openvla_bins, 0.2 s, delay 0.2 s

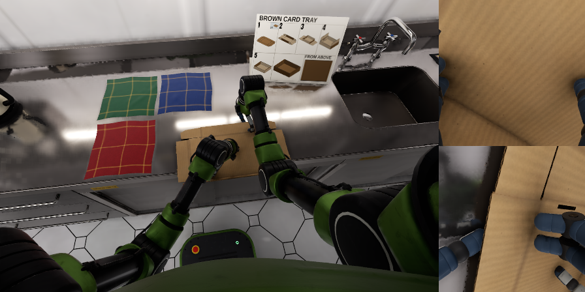R 133 -82 910, 21 77 60, 43 48 -76, 40, tips 0 -29 129, 12 28 131, -12 28 130. L 23 61 827, -3 38 92, 73 -62 28, 126, tips 0 75 145, 12 -74 146, -12 -74 147. Base. Camera 773, 0 -48 -88

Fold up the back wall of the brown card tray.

128 129 127 128 128 128 80 128 128 128 128 128 128 128 128 128 128 128 129 119 129 128 255 128 128 128 128 128 128 128 128 128 128 128 128
